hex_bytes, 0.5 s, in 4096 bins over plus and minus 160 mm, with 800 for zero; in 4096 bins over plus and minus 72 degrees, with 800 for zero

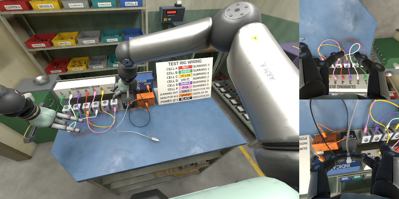R -122 457 484, -16 91 37, -97 -9 -21, 8, tips 0 -15 130, 23 78 145, 0 11 130, -23 77 145. L -415 480 284, 0 98 21, -100 1 -1, 24, tips 0 22 144, 23 -101 131, 0 -20 147, -23 -102 129. Base. Camera 1516, 0 72 69, 100 0 0

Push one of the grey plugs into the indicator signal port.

69082EBF08218227F4FFF800800800800800800800800800800800800800800800800800800CE3800800800800800800800800800800800800800800800
